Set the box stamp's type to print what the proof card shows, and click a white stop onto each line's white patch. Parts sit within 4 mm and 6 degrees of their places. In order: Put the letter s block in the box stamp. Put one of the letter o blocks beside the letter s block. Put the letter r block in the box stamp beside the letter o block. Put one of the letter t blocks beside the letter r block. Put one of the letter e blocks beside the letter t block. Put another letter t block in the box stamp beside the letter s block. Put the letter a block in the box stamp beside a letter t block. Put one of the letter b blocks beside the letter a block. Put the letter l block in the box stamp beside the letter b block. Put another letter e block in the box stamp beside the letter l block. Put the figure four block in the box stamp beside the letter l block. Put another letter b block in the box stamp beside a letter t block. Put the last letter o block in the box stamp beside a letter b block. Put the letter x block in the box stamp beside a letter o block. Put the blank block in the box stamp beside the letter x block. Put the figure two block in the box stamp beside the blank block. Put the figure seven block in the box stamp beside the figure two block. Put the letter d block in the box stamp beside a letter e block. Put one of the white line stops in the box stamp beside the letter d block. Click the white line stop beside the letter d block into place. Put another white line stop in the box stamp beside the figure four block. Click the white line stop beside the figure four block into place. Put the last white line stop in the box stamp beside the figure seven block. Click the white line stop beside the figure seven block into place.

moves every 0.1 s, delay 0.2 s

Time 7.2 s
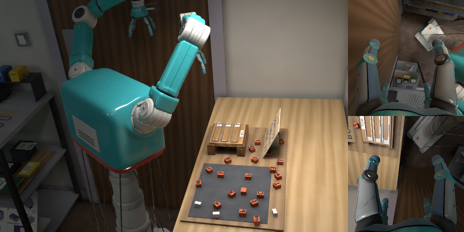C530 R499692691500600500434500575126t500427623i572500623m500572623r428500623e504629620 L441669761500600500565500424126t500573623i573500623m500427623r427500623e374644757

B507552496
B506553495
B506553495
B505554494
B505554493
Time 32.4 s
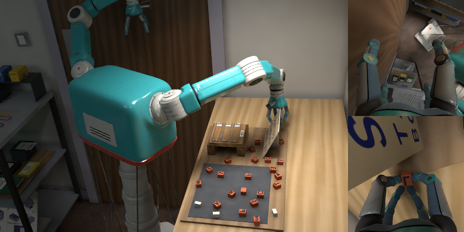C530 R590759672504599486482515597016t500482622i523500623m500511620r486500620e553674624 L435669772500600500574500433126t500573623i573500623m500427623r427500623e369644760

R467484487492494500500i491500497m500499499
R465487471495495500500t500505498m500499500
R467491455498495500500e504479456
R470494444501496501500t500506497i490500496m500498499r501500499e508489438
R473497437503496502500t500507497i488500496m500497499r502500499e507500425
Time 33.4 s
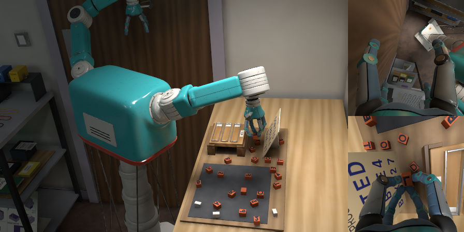C530 R559752632507598481466521592012t500483622i523500623m500508618r490500619e549665583 L435669772500600500574500433126t500573623i573500623m500427623r427500623e370644760

R491510438506501502500
R495511447505502502500e455513450
R498510462504501502500
R499507476503501502500
R500504488501501501500
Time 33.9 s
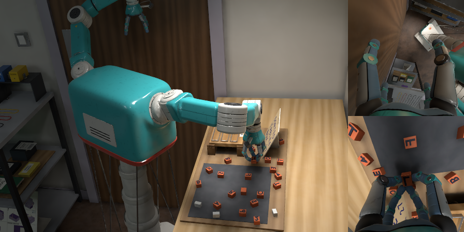C530 R553758599503600493465508593012t500483622i523500623m500508618r490500619e525676545 L434669772500600500574500433126t500573623i573500623m500427623r427500623e370644760

hold
hold
R500498500
hold
hold
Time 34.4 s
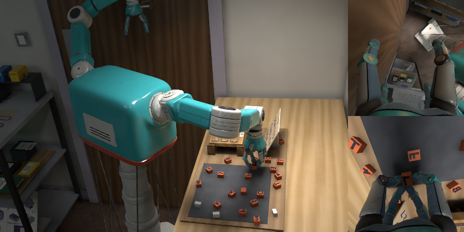C530 R553760595502600494465506594012t500483622i523500623m500508618r490500619e520676540 L434669772500600500574500433126t500573623i573500623m500427623r427500623e370644760

hold
hold
hold
R500499500r502500499
hold
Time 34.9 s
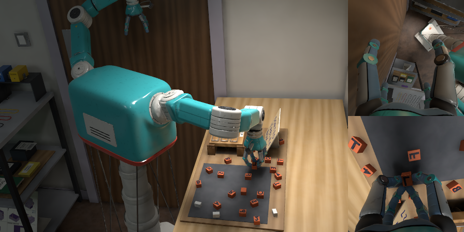C530 R553760595502600494466506594012t500483622i523500623m500508618r490500619e520676540 L434669772500600500574500433126t500573623i573500623m500427623r427500623e370644760

hold
R500503500
R500507499500500501500
R501509499499500502500
R500510499
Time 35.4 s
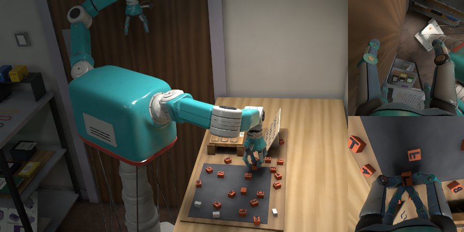C530 R553761595502600494466506594011t500483622i523500623m500508618r490500619e520676541 L434669772500600500574500433126t500573623i573500623m500427623r427500623e370644760

R500509499
R500507499e506495506
hold
hold
hold
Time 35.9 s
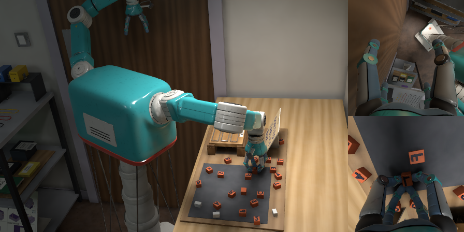C530 R553766595500600493465506594011t500483622i523500623m500508618r490500618e524675544 L434669772500600500574500433126t500573623i573500623m500427623r427500623e370644760

Rt500505498i488499495r503500498
Rt500504499i491499497r502500499
R500500501t500501500i497500499r501500500
R501499501t500499500i501500500m500501500r499500500
R500499501t500498500i502500500m500503501r497500501
Rt500497500i503500500m500504501r496500501
